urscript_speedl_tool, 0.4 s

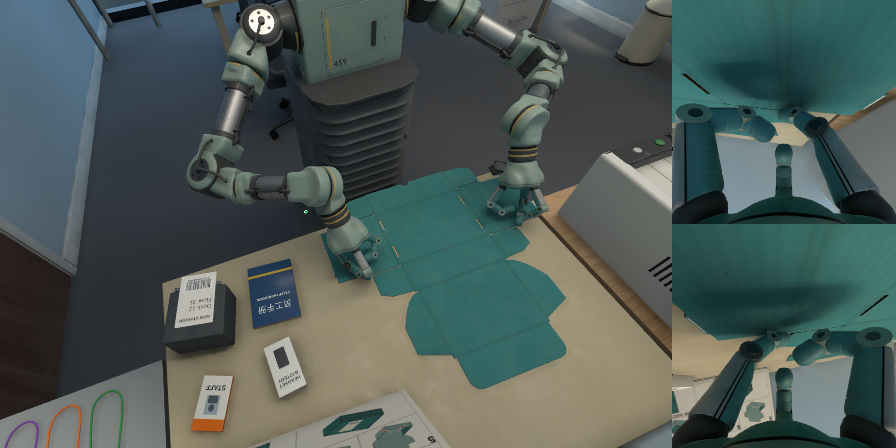R 22 691 352, 38 82 -44, 90 -44 -4, 9, tips 0 0 147, 17 9 108, -16 10 108. L 401 689 484, 6 82 -57, 66 39 64, 9, tips 0 0 147, 16 -10 108, -16 -10 108. Base. Camera 704, -6 81 58, 100 7 0

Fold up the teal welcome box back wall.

speedl(in_tool([0.017, -0.029, -0.042, 0.00, 0.02, -0.02]), a=5) # right
rq_move(234) # right
set_thumb([0.000, 0.000, 0.000]) # right
set_index([0.000, 0.000, 0.000]) # right
set_middle([0.000, 0.000, 0.000]) # right
speedl(in_tool([0.063, 0.009, -0.052, 0.05, 0.03, -0.09]), a=5) # left
rq_move(234) # left
set_thumb([0.000, 0.000, 0.000]) # left
set_index([0.000, 0.000, 0.000]) # left
set_middle([0.000, 0.000, 0.000]) # left
set_base([0.000, 0.000, 0.000])
